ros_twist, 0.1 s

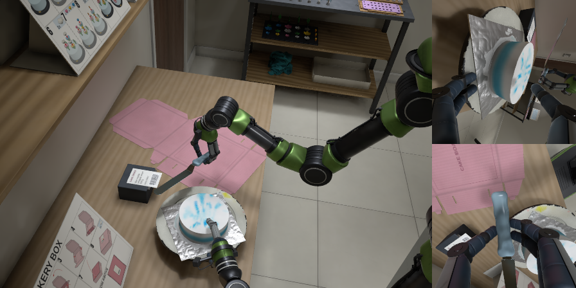R 654 -295 196, 0 9 -100, -87 50 5, 17, tips 0 -18 145, 12 16 145, -12 17 145. L 570 3 147, 37 -76 -54, 24 -49 84, 93, tips 0 56 145, 12 -54 147, -12 -54 147. Base. Camera 487 739 1221, 9 -73 -68, -98 -17 5

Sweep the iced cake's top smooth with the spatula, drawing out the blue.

right_twist: {linear: {x: 0.012, y: -0.009, z: 0.002}, angular: {x: 0.04, y: 0.02, z: 0.01}}
right_gripper: {position: 0.002}
right_thumb: {thumb_x: 0.000, thumb_y: 0.000, thumb_z: 0.000}
right_index: {index_x: 0.000, index_y: 0.000, index_z: 0.000}
right_middle: {middle_x: 0.000, middle_y: 0.000, middle_z: 0.000}
left_twist: {linear: {x: 0.002, y: -0.004, z: -0.001}, angular: {x: 0.00, y: 0.00, z: 0.00}}
left_gripper: {position: 0.102}
left_thumb: {thumb_x: 0.000, thumb_y: 0.000, thumb_z: 0.000}
left_index: {index_x: 0.000, index_y: 0.000, index_z: 0.000}
left_middle: {middle_x: 0.000, middle_y: 0.000, middle_z: 0.000}
cmd_vel: {linear: {x: 0.000, y: 0.000}, angular: {z: 0.00}}
